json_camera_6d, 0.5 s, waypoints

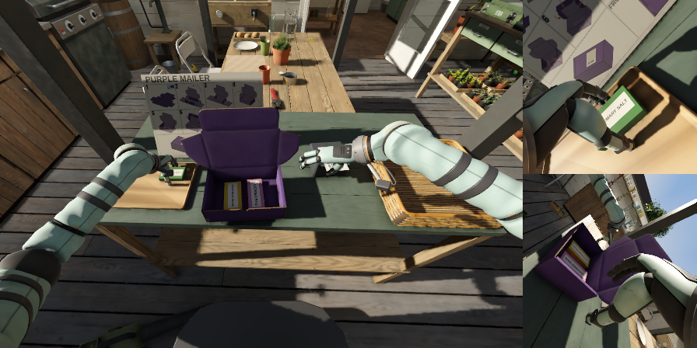R 149 -14 535, -21 36 91, -95 -28 -11, 64, tips 13 1 104, 18 77 105, 4 78 105. L -324 0 718, 0 63 78, 1 78 -63, 65, tips 13 -1 105, 18 -78 106, 4 -78 105. Base. Head 0 45. Camera 579, 0 -63 -78
{"right": {"position": [0.149, -0.014, 0.535], "rotation": [-0.210, 0.892, -0.400, -0.954, -0.275, -0.114], "gripper": 0.064, "thumb": [0.013, 0.001, 0.104], "index": [0.018, 0.077, 0.105], "middle": [0.004, 0.078, 0.105]}, "left": {"position": [-0.324, 0.000, 0.718], "rotation": [1.000, -0.006, 0.009, 0.010, 0.778, -0.628], "gripper": 0.065, "thumb": [0.013, -0.001, 0.105], "index": [0.018, -0.078, 0.106], "middle": [0.004, -0.078, 0.105]}, "base": [0.000, 0.000, 0.000], "head": [-0.001, 0.780]}

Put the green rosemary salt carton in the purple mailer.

{"right": {"position": [0.149, -0.014, 0.535], "rotation": [-0.209, 0.892, -0.401, -0.955, -0.275, -0.114], "gripper": 0.064, "thumb": [0.013, 0.001, 0.104], "index": [0.018, 0.078, 0.106], "middle": [0.004, 0.077, 0.105]}, "left": {"position": [-0.324, 0.000, 0.718], "rotation": [1.000, -0.006, 0.009, 0.010, 0.778, -0.628], "gripper": 0.036, "thumb": [0.013, -0.016, 0.104], "index": [0.018, -0.067, 0.105], "middle": [0.004, -0.069, 0.105]}, "base": [0.000, 0.000, 0.000], "head": [0.001, 0.779]}
